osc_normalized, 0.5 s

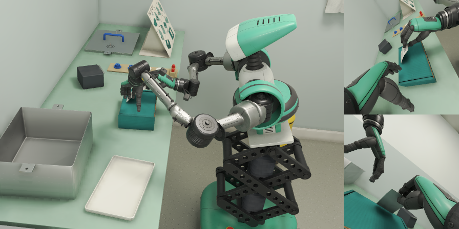R 566 -6 964, 88 5 -48, 48 4 88, 0, tips 15 43 124, 21 55 125, 4 54 125, -12 51 121, -27 52 109. L 584 150 968, -1 4 -100, -40 92 4, 96, tips 15 11 123, 21 -104 124, 4 -104 125, -13 -105 121, -28 -103 103. Base. Camera 385 1575 1814, 2 -85 -53, -99 -7 7

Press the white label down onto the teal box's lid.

[-0.066, -0.004, -0.194, 0.000, 0.000, 0.000, 1.00, 0.000, 0.000, 0.000, 0.000, 0.000, 0.000, 0.000, 0.000, 0.000, 0.000, 0.000, 0.000, 0.000, 0.000, 0.000, 0.013, -0.258, -0.085, 0.000, 0.000, 0.000, -1.00, 0.000, 0.000, 0.000, 0.000, 0.000, 0.000, 0.000, 0.000, 0.000, 0.000, 0.000, 0.000, 0.000, 0.000, 0.000, 0.000, 0.000, 0.000]
